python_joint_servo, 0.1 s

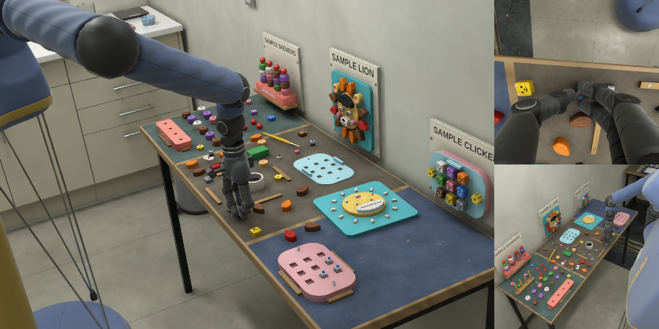R joints 86 100 -120 113 -59 -12 29, 359 -711 829, 0 0 -100, 32 95 0, 1, tips 0 -12 176, 15 11 178, -15 11 177. Torso joints 822. Base. Camera -620 -1880 1735, 59 67 -45, 71 -70 -11
arm.servo_j([1.509, 1.743, -2.086, 1.970, -1.032, -0.205, 0.499])
arm.gripper.move(0.001)
arm.move_thumb(0.000, -0.012, 0.176)
arm.move_index(0.015, 0.011, 0.178)
arm.move_middle(-0.015, 0.011, 0.177)
torso.move(0.822)
base.move(0.000, 0.000, 0.000)

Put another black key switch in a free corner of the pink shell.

arm.servo_j([1.554, 1.768, -2.073, 1.988, -1.092, -0.200, 0.497])
arm.gripper.move(0.000)
arm.move_thumb(0.000, -0.006, 0.173)
arm.move_index(0.015, 0.005, 0.176)
arm.move_middle(-0.015, 0.006, 0.176)
